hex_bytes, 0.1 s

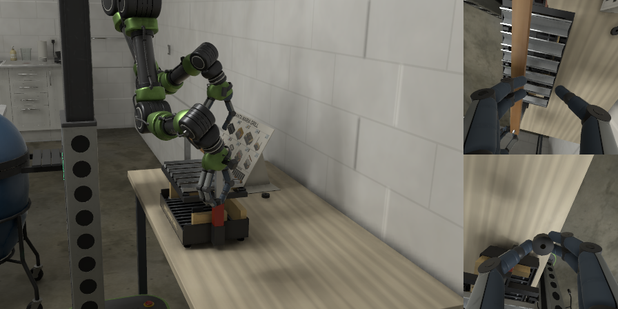R -32 510 1377, 1 100 -8, -73 -5 -68, 22, tips 0 -19 144, 12 20 146, -12 21 146. L -44 380 1763, -9 99 -10, 91 13 40, 45, tips 0 32 146, 12 -30 146, -12 -30 146. Base. Camera 728, 1 26 96, 100 -2 0

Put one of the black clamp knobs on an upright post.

79176570E7F07EF88AF06800800800800800800800800800800800800800800800A39800800800800800800800800800800800800
